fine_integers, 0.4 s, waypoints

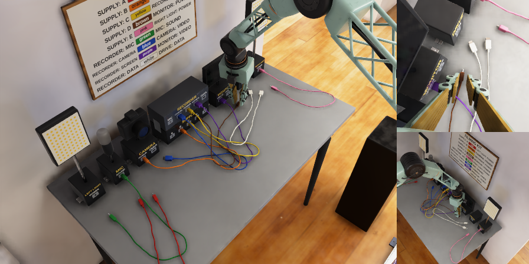R 961 -236 47, 5 -17 -98, -96 -29 0, 22. Base. Camera 211 726 1168, 49 -46 -74, -72 -69 -4
96097,-23597,4686,24340,-18045,2132,2183,0,0,0

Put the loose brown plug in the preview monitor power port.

96085,-23681,2921,24350,-18037,2184,2184,-2,10,4
